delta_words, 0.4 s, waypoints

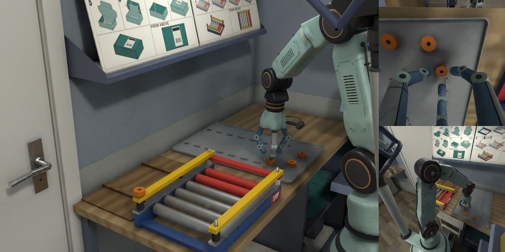R 269 624 1339, 0 100 0, -91 0 -42, 39, tips 0 -28 146, 24 14 147, -23 14 147. Base. Camera 1527, 0 37 93, 100 1 0

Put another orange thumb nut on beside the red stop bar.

R left 2 down 30 away 2 tipaway 0t500500500i500499500m500500500 B500500500
